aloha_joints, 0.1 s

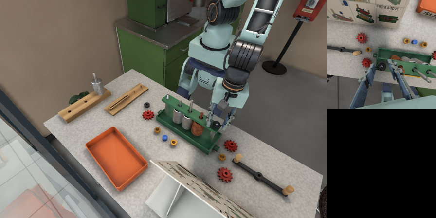R joints -57 32 -33 116 27 40 166, 410 216 155, 1 0 -100, 36 -93 0, 44. Torso joints 437. Base. Camera 857 280 671, -55 -38 -75, -60 80 2
[-0.996, 0.555, -0.582, 2.017, 0.471, 0.694, 2.890, 0.32, 0.437, 0.000, 0.000, 0.000]

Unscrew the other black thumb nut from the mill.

[-0.996, 0.556, -0.582, 2.016, 0.470, 0.694, 2.890, 0.03, 0.437, 0.000, 0.000, 0.000]
